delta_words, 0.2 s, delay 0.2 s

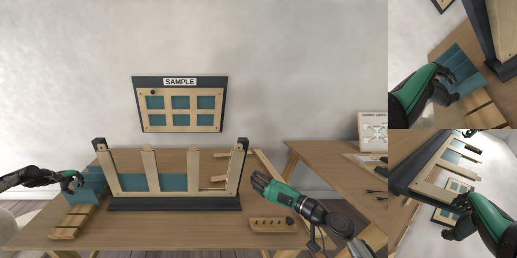R 289 432 379, 12 31 94, -99 -8 15, 67, tips 15 6 124, 21 88 126, 4 87 126, -13 88 122, -28 90 109. L -572 537 431, 0 100 0, -3 0 -100, 26, tips 15 -26 124, 24 -68 126, 6 -67 125, -10 -40 66, -21 -39 59. Base. Head 0 24. Camera 1423, 0 44 90, 100 0 0

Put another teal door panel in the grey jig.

R right 0 open 1i500501500m500501500r500501500l500500500 L right 2 down 22 away 2 tipaway 0 close 17t500491500i500511500m500508500r500500499l500500500 B500500500
